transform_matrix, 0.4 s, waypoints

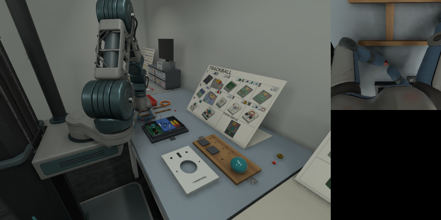R 308 137 792, 0 1 -100, 72 -70 -1, 15, tips 0 -17 128, 127 0 136, 0 17 127, -127 0 136. Base. Camera 122 -572 1224, 37 81 -45, 90 -43 -2
matrix: 0.696 0.718 -0.005 0.308 0.718 -0.696 0.005 0.137 0.000 -0.007 -1.000 0.792; gripper: 0.015; thumb: 0.000 -0.017 0.128; index: 0.127 0.000 0.136; middle: 0.000 0.017 0.127; ring: -0.127 0.000 0.136
base: 0.000 0.000 0.000

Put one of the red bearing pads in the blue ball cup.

matrix: 0.696 0.718 -0.005 0.307 0.718 -0.696 0.005 0.137 0.000 -0.007 -1.000 0.787; gripper: 0.005; thumb: 0.000 -0.012 0.128; index: 0.123 0.000 0.139; middle: 0.000 0.012 0.128; ring: -0.124 0.000 0.138
